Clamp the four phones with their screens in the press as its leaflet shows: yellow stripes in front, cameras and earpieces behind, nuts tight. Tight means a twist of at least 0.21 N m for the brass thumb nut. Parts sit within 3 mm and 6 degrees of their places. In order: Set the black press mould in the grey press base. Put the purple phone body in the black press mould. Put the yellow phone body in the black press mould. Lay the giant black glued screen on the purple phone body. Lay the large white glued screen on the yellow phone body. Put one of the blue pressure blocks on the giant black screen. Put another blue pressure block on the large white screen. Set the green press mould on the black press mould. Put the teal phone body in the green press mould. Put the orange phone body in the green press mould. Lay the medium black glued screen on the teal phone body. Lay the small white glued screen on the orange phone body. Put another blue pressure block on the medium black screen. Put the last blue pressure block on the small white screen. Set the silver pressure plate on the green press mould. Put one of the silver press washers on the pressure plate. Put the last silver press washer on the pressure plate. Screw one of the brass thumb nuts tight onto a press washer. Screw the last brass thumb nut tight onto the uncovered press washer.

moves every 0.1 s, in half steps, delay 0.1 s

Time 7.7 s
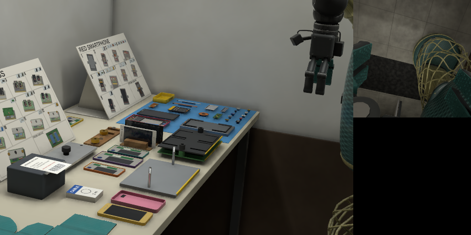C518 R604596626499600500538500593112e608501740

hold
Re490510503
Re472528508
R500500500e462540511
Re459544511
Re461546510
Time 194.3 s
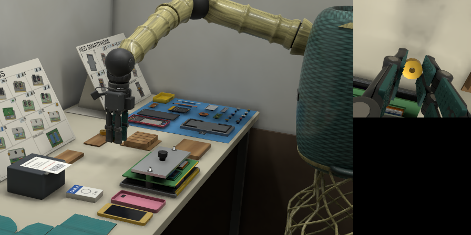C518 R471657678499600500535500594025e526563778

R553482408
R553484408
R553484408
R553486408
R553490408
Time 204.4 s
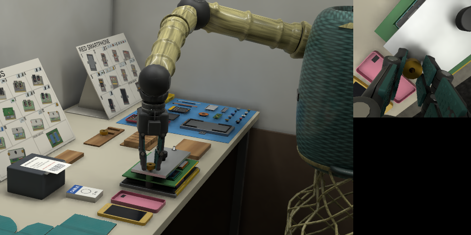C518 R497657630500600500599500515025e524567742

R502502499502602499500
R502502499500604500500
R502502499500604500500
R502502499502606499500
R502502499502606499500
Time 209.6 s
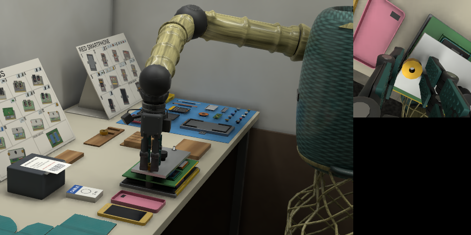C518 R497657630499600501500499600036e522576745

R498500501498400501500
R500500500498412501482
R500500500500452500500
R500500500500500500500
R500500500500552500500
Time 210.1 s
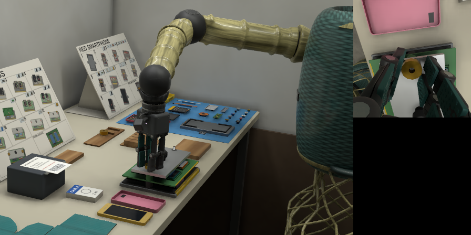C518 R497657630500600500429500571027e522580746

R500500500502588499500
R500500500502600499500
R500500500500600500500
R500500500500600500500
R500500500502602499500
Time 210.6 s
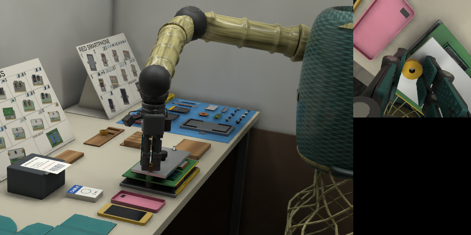C518 R497657630499600500496500600027e522576745

R500500500502602499500
R500500500502600499500
R500500500502600499500
R500500500502600499500
R502500499502600499500
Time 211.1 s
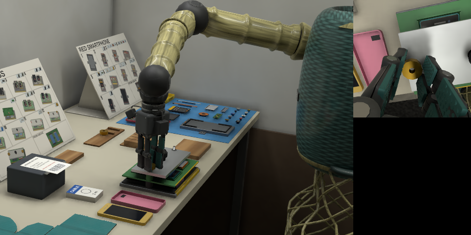C518 R497657630500600500580500560027e523571744

R502500499502600499500
R502500499502602499500
R500500500502602499500
R500500500502600499500
R500500500500600497500
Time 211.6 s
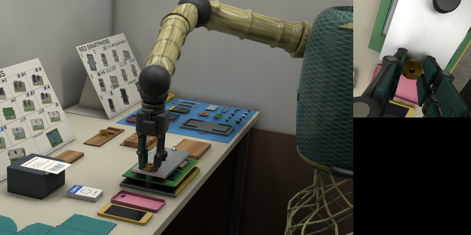C518 R497657630500600500595500467027e525565741

R500500500500602497500
R500500500502604499500
R500502500500604500500e513462481
R502502499500606500500
R500502500502606499500
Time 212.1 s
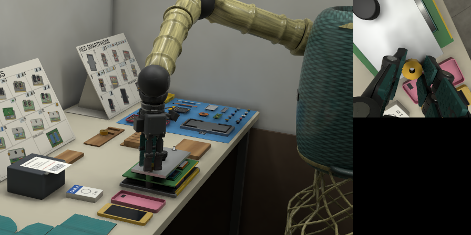C518 R497657630501600500525499403027e527556738

R500502500502606499500
R500502500502606499500
R500502500503606500500
R500502500503606500500
R500502500503606500500
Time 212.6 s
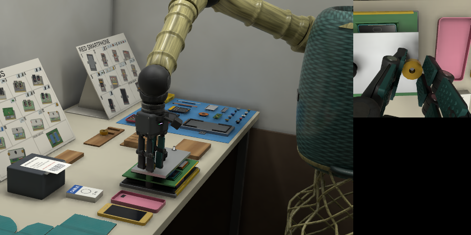C518 R497657630500600499431499428027e532546732

R500502500502586499500
R500502500502542499500
hold
hold
R500500500500500500500
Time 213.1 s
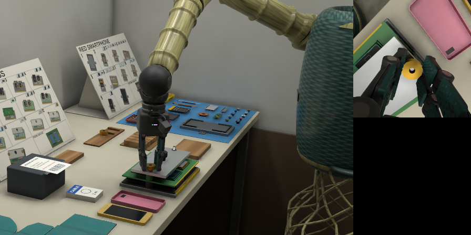C518 R497657630500600499402499479027e536539727

hold
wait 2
R500502500500498500510
R500502500500490500509
R500500500500452500500
R500498500500414500500
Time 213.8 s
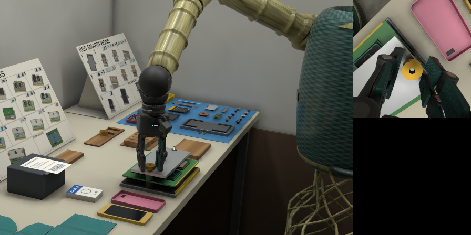C518 R497658630500600499404499471036e536540727

R498500501500398500500
R498500501500394500500
R502500499500394500500
R502500499498396501500
R500500500498394501500e487530519
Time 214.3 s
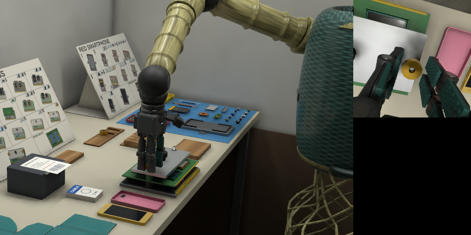C518 R497657630501600500470500404036e529551735

R500500500500394500500
R502500499500396500500
R500500500498394501500
R501500502498396501500
R500500500500398500500
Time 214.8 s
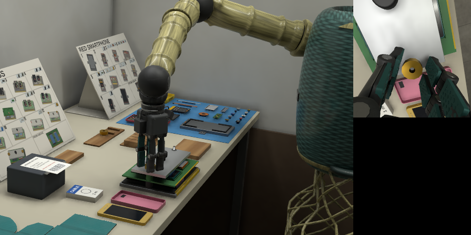C518 R497657630500600500566500425036e526560740

R500500500500400500500
R500500500500400500500
R501500502500398500500
R500498500498398501500
R500500500498400501500
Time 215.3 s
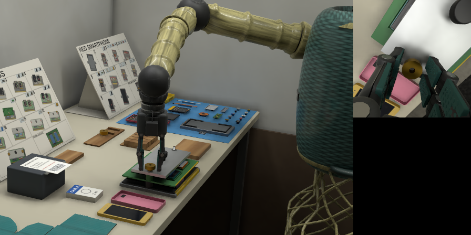C518 R497657630500600501599499512036e524568742

R502500499500400500500
R502500499500400500500
R500500497500400500500
R500500500498400501500
R500500500498400501500
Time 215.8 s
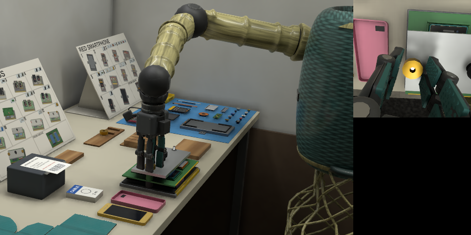C518 R497657630500600501547500588036e522574744

R500500500500400500500
R500500500501398502500
R500500500500398503500
R500500500498400501500
R500500500500414500482
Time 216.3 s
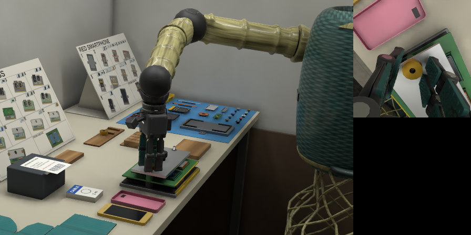C518 R497658630499600500462499593036e522579746

R500500500500452500500
R500500500500500500500
R500500500500552500500
R500500500500588500500
R500500500500600500500
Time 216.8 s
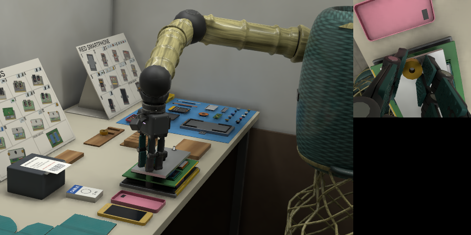C518 R497658630499600500450500587025e522580746

R500500500502600499500
R500500500502600499500
R500500500500600500500
R500500500500600500500
R500500500500602500500
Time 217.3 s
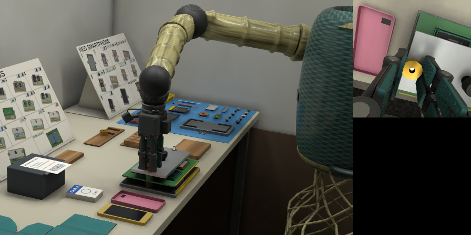C518 R497658630500600500543500590025e522575745

R500500500502602499500
R500500500502600499500
R500500500502600499500
R500500500502600499500
R500500500502602499500
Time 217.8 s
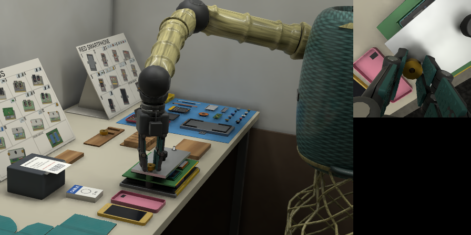C518 R497658630500600501599500516025e523570743

R500500500502602499500
R500500500500602500500
R500500500500600500500
R500500500502600499500
R500500500502604499500
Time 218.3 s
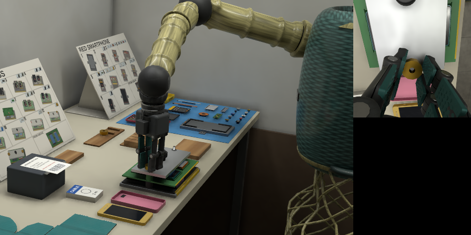C518 R497658630501600500575500434025e525564741

R502502499500606500500e513462484
R502502499500606500500
R502502499502606499500
R500502500502606499500
R500502500502606499500
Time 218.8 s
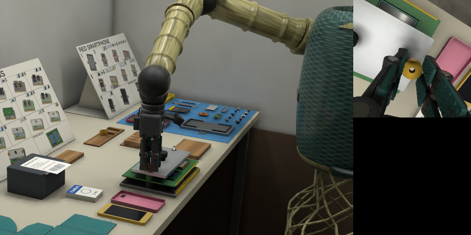C518 R497658630501600499475499403025e528554737

R500502500502606499500
R502502499503606500500
R502502499503606500500
R502502499502584499500
R500502500502542499500
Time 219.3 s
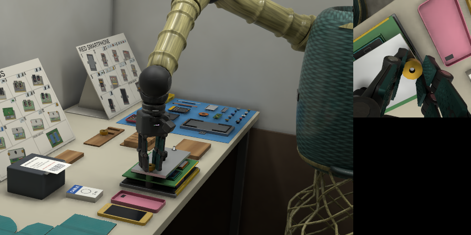C518 R497658630499600499405499469025e534543730

hold
hold
R500500500500500500500
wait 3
R500500500500498500511
R500502500500490500500
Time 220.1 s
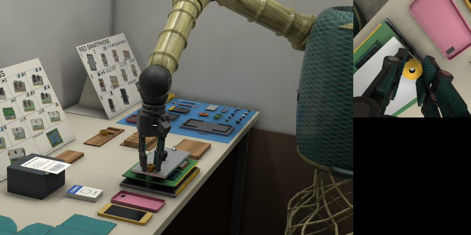C518 R497658630499600499402499480025e535541728

R500502500500452500500
R502500499500414500500
R500500500500398500500
R500500500500394500500
R500498500498394501500
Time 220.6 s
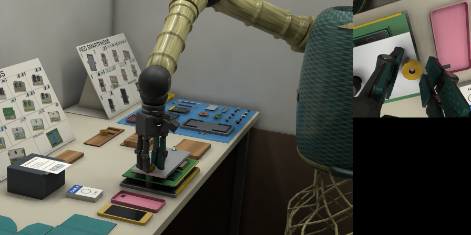C518 R497658630500600500427500431036e531548733

R500498500498394501500
R500500500500394500500
R500500500500396500500
R500500500500396500500
R500502500500398500500e492526509
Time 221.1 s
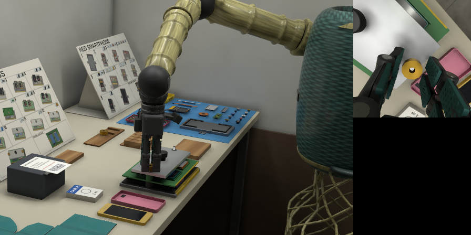C518 R497658630501600500520500402036e526559739

R502500499498400501500
R502500499500400500500
R500500500500400500500
R500500500500400500500
R500500500498400501500
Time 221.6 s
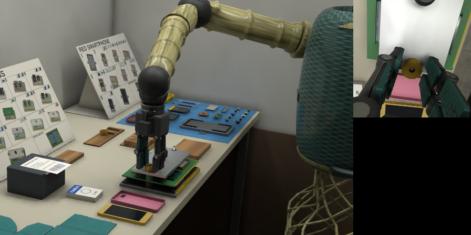C518 R497658630501600501588500453036e524567742

R500500500498400501500
R500500500500398500500
R500498500500398500500
R500500500500400500500
R502500499500400500500
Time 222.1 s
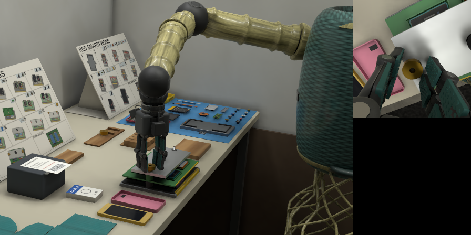C518 R497658630500600501583500555036e523573744

R502500499498400501500
R500500500498400501500
R500500500500400500500
R500500500500400500500
R500500500498400501500
